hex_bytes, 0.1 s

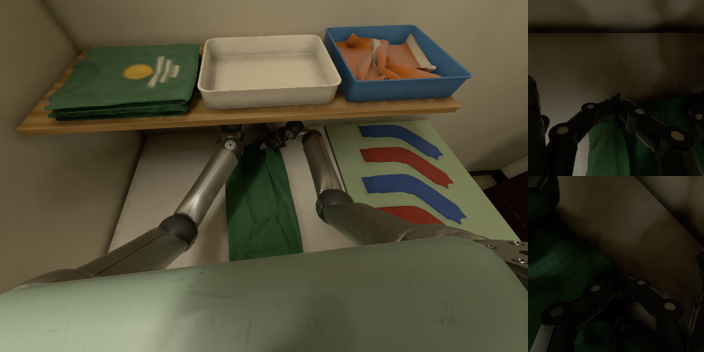R -19 679 590, -58 74 34, 45 -6 89, 0, tips 0 -5 144, 23 82 143, 0 7 148, -23 90 140. L -129 619 570, -10 83 54, 99 10 4, 0, tips 0 10 146, 23 -85 143, 0 -7 148, -23 -77 145. Base. Head -6 59. Camera 1458, 0 86 52, 100 0 0

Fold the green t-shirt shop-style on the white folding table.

80080F801800800800E1B8007AF81780083F7CD80086881E80082A7D9800800800800800800FFF800800800800800800800800800800800800800800800800800
